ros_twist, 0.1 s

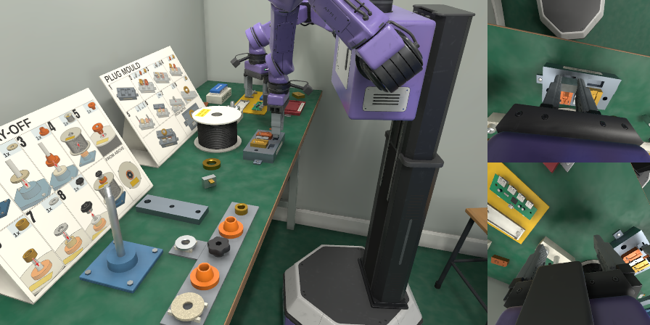R 376 -245 104, 0 0 -100, -65 76 0, 94. L 305 -37 66, 0 0 -100, 24 97 0, 29. Base. Camera 340 1093 553, 6 -88 -48, -100 -6 -1

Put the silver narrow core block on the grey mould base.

right_twist: {linear: {x: 0.000, y: 0.000, z: 0.000}, angular: {x: 0.00, y: 0.00, z: 0.00}}
right_gripper: {position: 0.094}
left_twist: {linear: {x: 0.000, y: -0.001, z: -0.020}, angular: {x: 0.00, y: 0.00, z: 0.09}}
left_gripper: {position: 0.019}
cmd_vel: {linear: {x: 0.000, y: 0.000}, angular: {z: 0.00}}
